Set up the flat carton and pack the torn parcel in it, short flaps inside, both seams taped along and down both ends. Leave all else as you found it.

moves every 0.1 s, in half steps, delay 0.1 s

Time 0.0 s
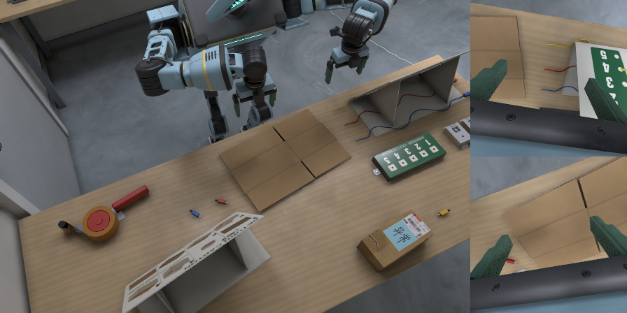C559 R500752446500600499594500533110e424711448 L579753480500600499594501534110e615716546

hold
R500496500 L500496500
R500486500e503506495 L500486500e503508493
R500474500e505504495 L498474500e504508489
R500466500e506490499 L500466500e502496489
R500458502498500500500e506480501 L500458500e498486490
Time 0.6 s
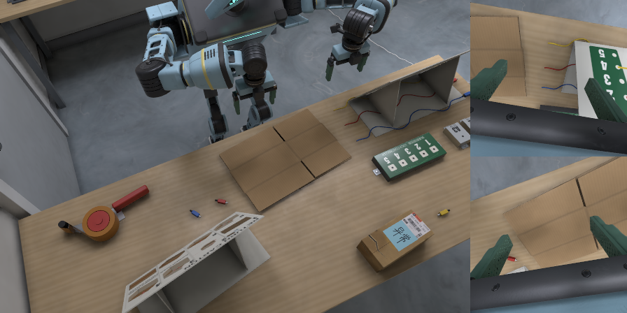C559 R500747446500600499594500533110e425711447 L579747481500600499594501534110e616717544

R500448502e507474503 L500448500e498480490
R500446500e507470503 L500446500500500500500e496476491
R500450500e505468505 L500450500e496472493
R500458500e503468504 L500458500e497474496
R500458500e503466504 L500458500500500498500e497472495
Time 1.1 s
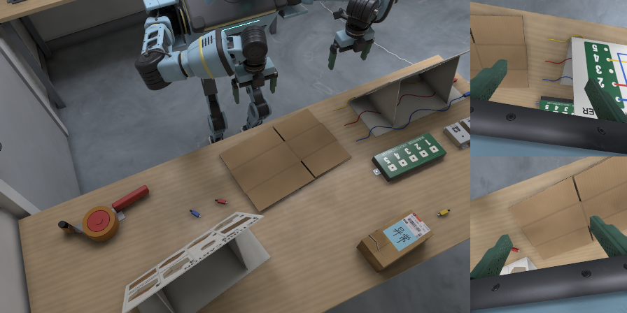C559 R500733446500600498594500533110e427702449 L579734481500600499594501534110e615710542

R500454500e501464506 L500456498e497468496
R500456500e501464506 L500456500e495468497
R500462500e501468504 L498462500e498474498
R500460500e501466506 L498460500e497472496
R500456500e501462506 L500456500498500500500e496468499
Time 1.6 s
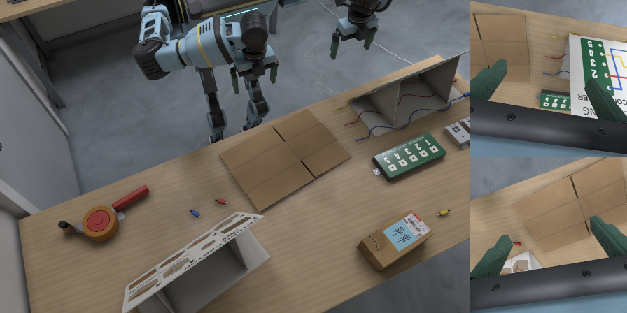C559 R500723446500600499594500533110e427695450 L579723481500600498594500534110e614703541

R500456500e502462508 L500454500e496464499
R500464500e499466506 L500464500e496470501
R500464500e500466508 L500464500e494468499
R502462500e500464508 L500464500e494466501
R500466500e500468508 L500466500e493466504
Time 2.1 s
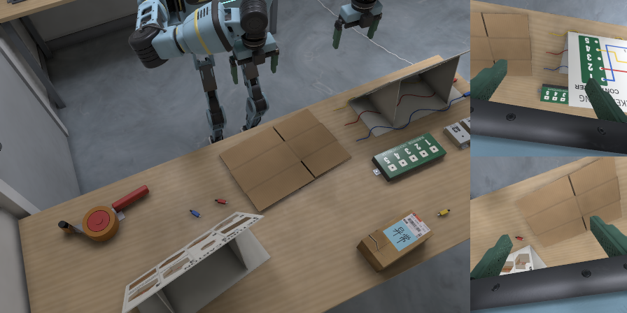C559 R500711446500600499594500533110e428684452 L579712481500600497594501534110e612694541

R500466500e500466510 L500466500e493462504
R500472500e498468511 L500472500502500500500e493462506
R500486498e500480508 L500486500e493474506
R502498498502500500500 L502498498502500502500
hold
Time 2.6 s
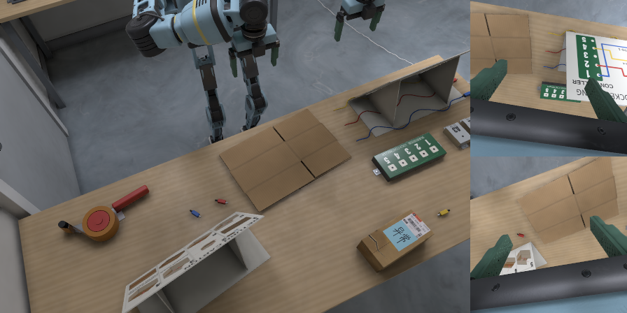C559 R500705446500600499594500533110e428676455 L579705481500600499594501534110e610685542

hold
hold
hold
R512504481482518502500e506472507
R527512462466538505500e516444517
